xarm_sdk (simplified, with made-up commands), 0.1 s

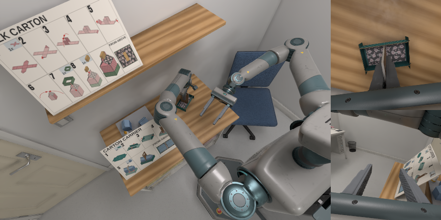R 401 46 309, -25 93 -27, 97 26 0, 70. L 697 -21 79, 0 0 -100, -42 91 0, 3. Base. Camera 182 366 1100, 44 -18 -88, -56 -82 -11
right.set_servo_cartesian([401.3, 46.1, 308.9, -180.0, -74.4, 104.9])
right.set_gripper_position(466)
left.set_servo_cartesian([696.7, -20.6, 79.0, 179.8, 0.2, -155.3])
left.set_gripper_position(19)
base.move(0.0, 0.0, 0.0)

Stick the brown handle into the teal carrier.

right.set_servo_cartesian([401.0, 46.1, 308.9, -179.8, -74.3, 104.8])
left.set_servo_cartesian([695.9, -20.6, 73.2, 179.8, 0.2, -155.3])
left.set_gripper_position(0)
base.move(0.0, -0.1, 0.0)
